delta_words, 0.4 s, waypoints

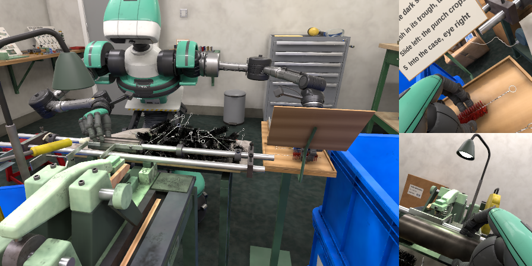R -290 327 713, 31 71 -64, -15 -63 -76, 42, tips 15 20 124, 24 73 125, 7 79 125, -10 41 61, -21 40 55. L 319 372 707, -1 100 0, 15 0 99, 20, tips 15 -28 124, 24 -63 125, 6 -64 125, -10 -40 65, -21 -39 59. Base. Camera 1092, 0 39 92, 100 1 0

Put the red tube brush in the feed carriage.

R left 1 down 4 near 2 tipaway 1 close 15t501506499i499498499m500498500r500499501l500500500 L left 1 up 15 near 1 tipright 1 close 15t501488497i499506498m500505498r500500496l502500495 B500500500
